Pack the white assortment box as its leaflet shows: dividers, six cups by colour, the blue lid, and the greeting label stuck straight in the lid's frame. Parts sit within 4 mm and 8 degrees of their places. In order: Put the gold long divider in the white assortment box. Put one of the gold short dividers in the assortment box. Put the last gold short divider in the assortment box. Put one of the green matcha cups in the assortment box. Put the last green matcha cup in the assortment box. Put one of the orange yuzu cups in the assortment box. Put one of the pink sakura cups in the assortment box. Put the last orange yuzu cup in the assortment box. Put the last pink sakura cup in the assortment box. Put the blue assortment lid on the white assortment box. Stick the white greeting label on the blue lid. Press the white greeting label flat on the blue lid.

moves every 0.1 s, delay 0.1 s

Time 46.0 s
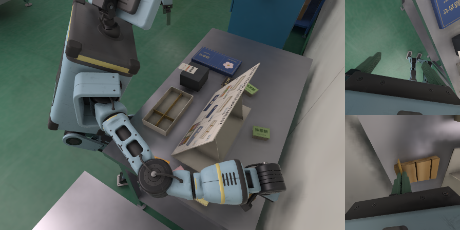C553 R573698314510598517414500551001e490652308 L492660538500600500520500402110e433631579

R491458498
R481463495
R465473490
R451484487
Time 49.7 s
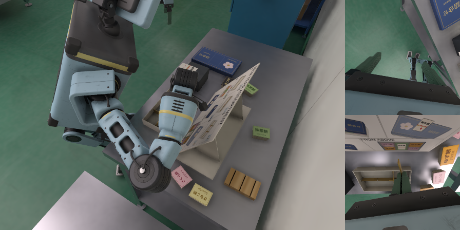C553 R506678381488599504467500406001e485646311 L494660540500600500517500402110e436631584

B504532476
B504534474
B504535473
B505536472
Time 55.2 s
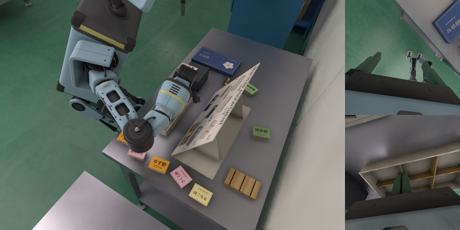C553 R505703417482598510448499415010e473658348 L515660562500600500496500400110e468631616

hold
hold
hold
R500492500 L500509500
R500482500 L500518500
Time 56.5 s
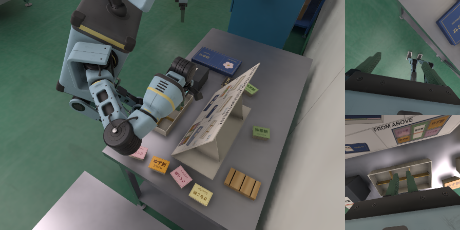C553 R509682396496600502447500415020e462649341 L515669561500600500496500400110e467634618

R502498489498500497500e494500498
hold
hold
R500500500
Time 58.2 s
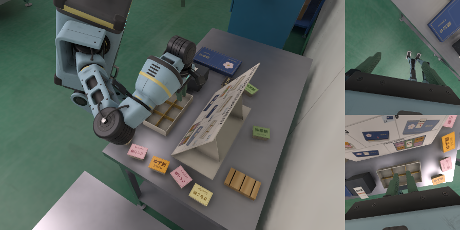C553 R510658391502600500448501415020e458633342 L515646562502600500496500400110e469621616

R500480500e497481503 L500480500e498482497
R500482500e496482504 L500482500e497484497
R500481500e495481505 L500481500e496483496
R500481500e494480506 L500481500e495483495
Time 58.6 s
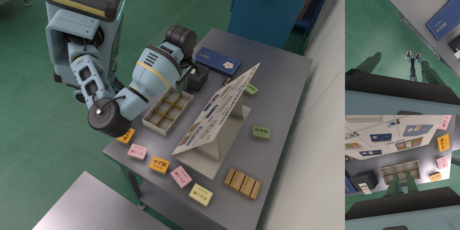C553 R509649391502600500448501415020e457625343 L515637562502600500496500400110e468614614

R499486500500500501500e493481506 L500486499e495485494
R500493500e494486506 L501493500500500501500e495490494
R501501500500500502500e497496505 L502501500500500502500e500500494
L501504500e502505497
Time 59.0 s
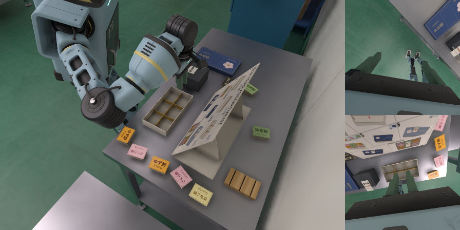C553 R509643391501600500448500415020e454617346 L515631562501600500496500400110e466607612

hold
R500497500
hold
hold
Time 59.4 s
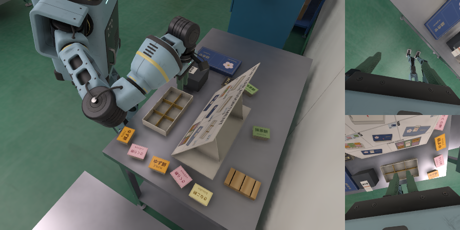C553 R510644391500600500448499415020e454618346 L516632562500600500496500400110e466609611

B500501498
B500502493
B500504487
B501505480
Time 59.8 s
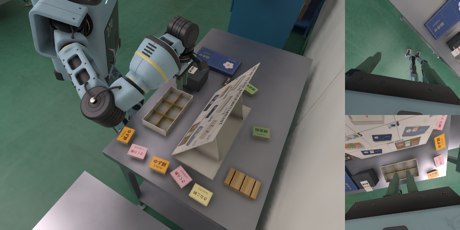C553 R509644391500600500447500415020e453618346 L516632561500600500495500400110e467609611

B501507474
B501509468
B501511463
B501513458
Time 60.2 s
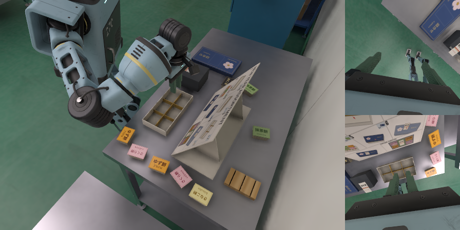C553 R502644387500600500441500419020e444618347 L522632556500600500488500401110e477609609

B501514452
B501515447
B502516442
B502518438
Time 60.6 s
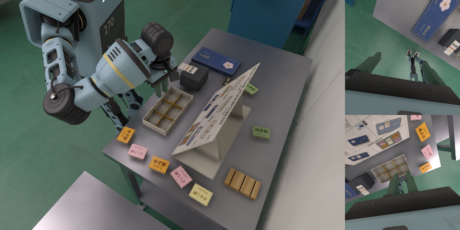C553 R489644381500600500430500428020e426618349 L533632546500600500474500403110e495609605

B503519434
B503520430
B503521426
B503522423
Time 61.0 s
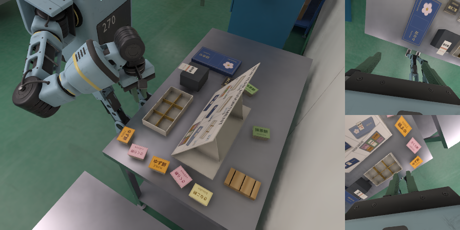C553 R470644376500600500418500443020e401618357 L545632529500600500456500410110e520609594

B503523421
B503524418
B503524416
B503524415
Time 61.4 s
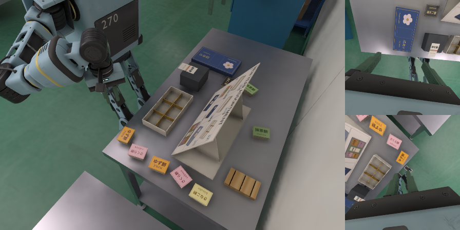C553 R446644374500600500407500464020e375618372 L554632506500600500436500423110e546609575

B503524414
B504525413
B504525413
B503525414
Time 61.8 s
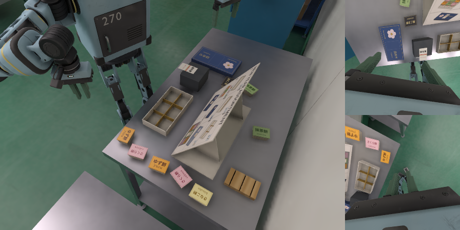C553 R420644379500600500401500489020e351618396 L558632479500600500419500442110e568609548

B503524415
B503524416
B503524417
B503523419
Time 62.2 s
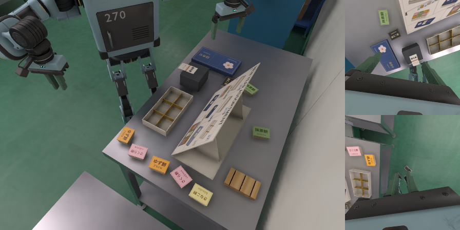C553 R397644391500600500401500515020e334618424 L556632452500600500407500464110e582609517

B503523422
B503522425
B503521428
B503519431
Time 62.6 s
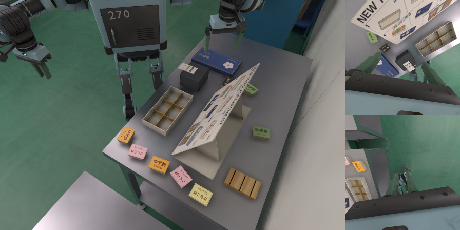C553 R378644407500600500407500538020e325618454 L547632429500600500401500487110e588609485

B502518435
B502517440
B502516445
B502515450
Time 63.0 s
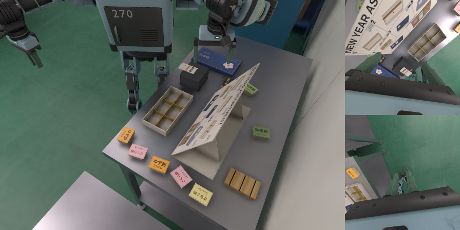C553 R366644422500600500417500555020e323618479 L536632411500600500400500507110e587609459

B501513454
B501512459
B501510465
B501508472
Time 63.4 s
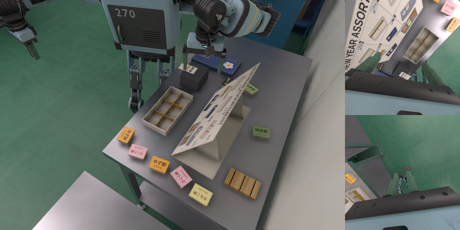C553 R359644435500600500425500566020e325618497 L526632400500600500402500521110e583609440

B500506478
B500505483
B500503489
hold
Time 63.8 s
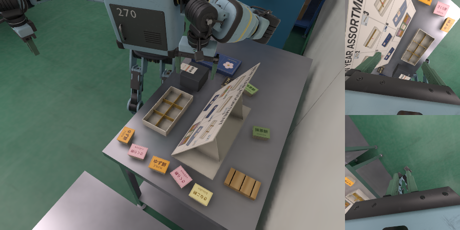C553 R357644442500600500430500571020e326618506 L521632395500600500404500528110e581609431

hold
hold
hold
hold
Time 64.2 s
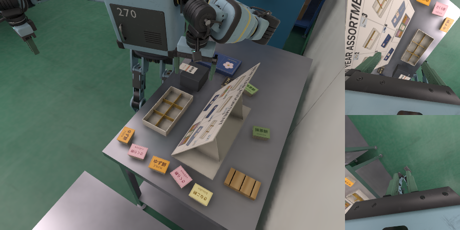C553 R356644443500600500430500572020e327618507 L520632395500600500404500528110e580609430

L508500498500500500490e506496505
L518501496e513491511
L533501493500499500500e520488519
L546501491e524492524
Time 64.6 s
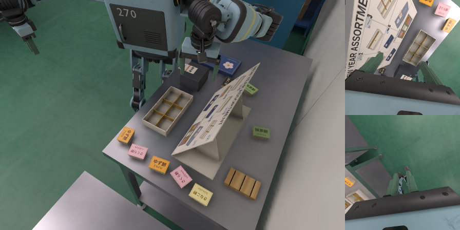C553 R356644442500600500430500572020e327618507 L525632393500600500404500528100e583607432

L554501489e524497526
L557503488500499500500e521501525
L558501487500498500500e517500522
L558502487e514499520
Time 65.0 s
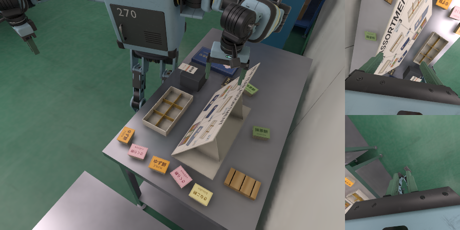C553 R356643443500600500430500572020e327618507 L548632388499600500404499527100e593605443

L558504488
L558502488500499499500
L558502488500498499500
L557502487
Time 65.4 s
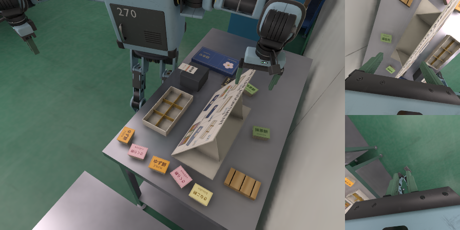C553 R356644443500600500430500572020e327618507 L573634383499600501403499525100e598605450

L552507489
L543514491500499499500
L530525493
L517535496
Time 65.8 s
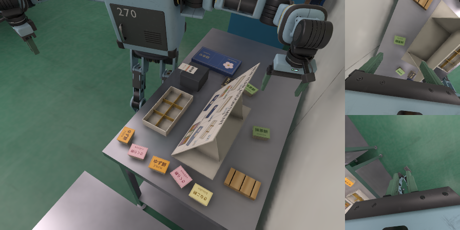C553 R356644443500600500430500572020e327618507 L594638379499600500403499524100e599605452

L507543498
L502546499
L500548500
L499548500
